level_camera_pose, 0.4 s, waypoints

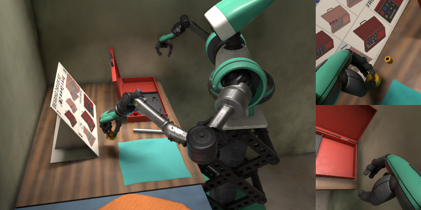R 56 605 1599, 0 100 1, -97 0 26, 36, tips 15 21 125, 24 72 126, 6 72 125, -10 40 66, -21 40 59. L -173 729 988, 0 100 0, 94 0 -35, 10, tips 15 -33 124, 24 -57 125, 6 -59 125, -10 -41 57, -21 -41 52. Base. Camera 810, 1 51 86, 100 -3 0
R514651650500600501403500526036t500500500i500500500m500500500r500500500l500500500 L457682497500600500594500465010t500500500i500500500m500500500r500500500l500500500 B500500500

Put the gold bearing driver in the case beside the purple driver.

Rr500500499 L469680517500600499589499454000t501486495i499506498m500508497r499499498l500499499
